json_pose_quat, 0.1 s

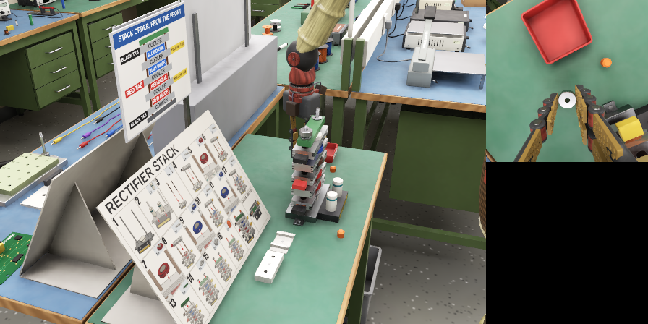R 546 -384 54, -1 1 -100, -73 68 1, 28. Camera 665 861 703, 3 -88 -48, -100 -2 -2
{"arm": {"position": [0.546, -0.384, 0.054], "rotation": [0.004, 0.398, -0.917, -0.006], "gripper": 0.028}}

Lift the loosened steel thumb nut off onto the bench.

{"arm": {"position": [0.546, -0.382, 0.029], "rotation": [0.003, 0.396, -0.918, -0.001], "gripper": 0.043}}
